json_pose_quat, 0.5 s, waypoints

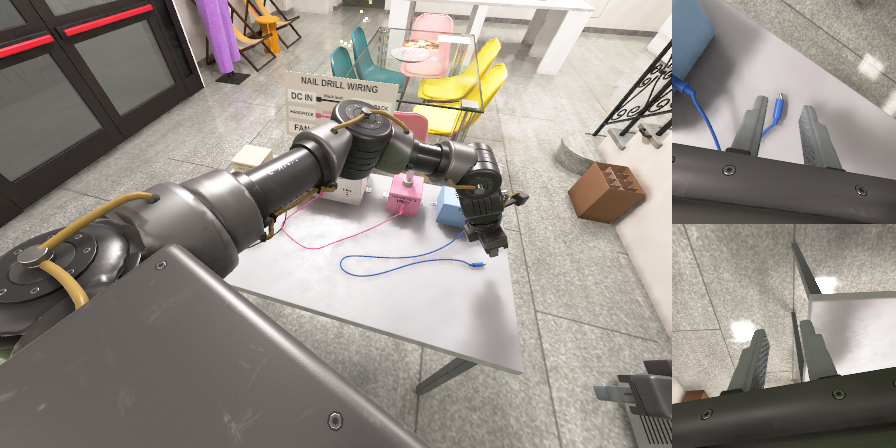R 428 -291 973, 15 9 -98, -50 87 0, 32. L 664 -51 918, 32 -38 -87, -77 -64 0, 32. Camera 113 46 1475, 52 37 -77, 58 -81 0
{"right": {"position": [0.428, -0.291, 0.973], "rotation": [0.086, -0.258, 0.962, 0.022], "gripper": 0.032}, "left": {"position": [0.664, -0.051, 0.918], "rotation": [0.107, 0.876, -0.408, 0.235], "gripper": 0.032}}

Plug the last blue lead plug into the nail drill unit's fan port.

{"right": {"position": [0.428, -0.291, 0.972]}, "left": {"position": [0.664, -0.054, 0.838], "rotation": [0.108, 0.875, -0.409, 0.234]}}
